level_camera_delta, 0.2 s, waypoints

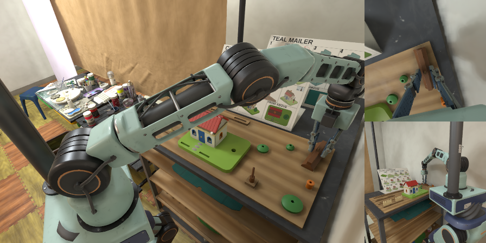R 410 545 493, 0 100 0, 68 0 -73, 28. Base. Camera 598, -7 61 79, 99 11 0

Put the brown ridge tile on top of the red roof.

R500502500500500499500
